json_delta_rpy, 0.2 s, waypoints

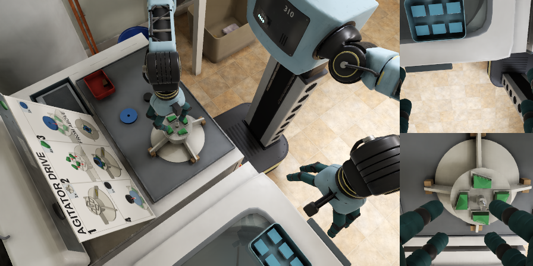R 499 65 171, 0 1 -100, -100 -9 0, 43, tips 19 -29 131, 19 29 131, -19 26 130, -19 -27 131. L 349 451 300, 0 0 -100, 0 -100 0, 112, tips 19 66 131, 19 -66 131, -19 -66 131, -19 66 131. Base. Camera 648 421 882, -25 -35 -90, -86 51 4

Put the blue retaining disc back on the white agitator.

{"right": {"position": {"x": 34.0, "y": -58.9, "z": 0.3}, "rotation": {"roll": -0.6, "pitch": -0.2, "yaw": 0.5}, "grip": 0.47, "thumb": {"thumb_x": 0.0, "thumb_y": -5.6, "thumb_z": 0.0}, "index": {"index_x": 0.0, "index_y": 5.0, "index_z": 0.0}, "middle": {"middle_x": 0.0, "middle_y": 8.1, "middle_z": 0.8}, "ring": {"ring_x": 0.0, "ring_y": -7.0, "ring_z": 1.0}}, "left": {"position": {"x": 0.7, "y": 0.1, "z": -0.1}, "rotation": {"roll": 0.1, "pitch": 0.0, "yaw": 0.0}}, "base": {"forward": -0.1, "left": -0.3, "turn_left": 0.0}}
